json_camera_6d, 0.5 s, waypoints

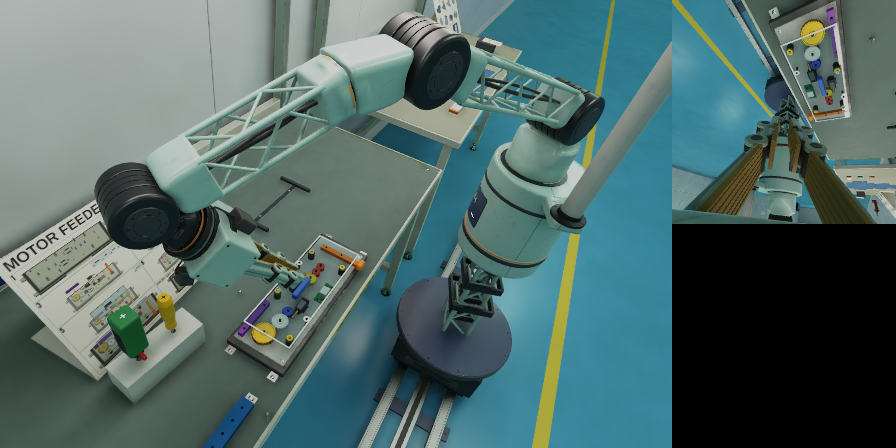R -91 96 802, 48 35 80, -51 -64 58, 15. Base. Camera 1705, 13 -72 -68
{"arm": {"position": [-0.091, 0.096, 0.802], "rotation": [-0.717, 0.686, 0.126, -0.507, -0.636, 0.582], "gripper": 0.015}, "base": [0.000, 0.000, 0.000]}

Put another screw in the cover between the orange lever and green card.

{"arm": {"position": [-0.111, 0.190, 0.729], "rotation": [-0.527, 0.799, -0.292, -0.841, -0.440, 0.315], "gripper": 0.015}, "base": [0.000, 0.000, 0.000]}
